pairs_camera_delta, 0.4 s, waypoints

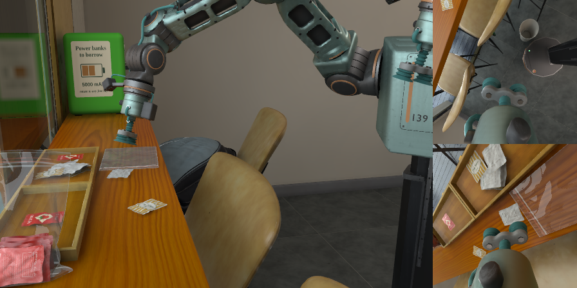R -198 -2 959, -23 97 -4, 21 9 97, 40. L 312 -100 700, -23 92 32, 88 6 47, 40. Camera 309, 0 -97 -25

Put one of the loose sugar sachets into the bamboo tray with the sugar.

R: position x=-19 y=+63 z=-14 rotation rx=+3.1 ry=-3.9 rz=-3.2 | L: position x=-1 y=+0 z=+0
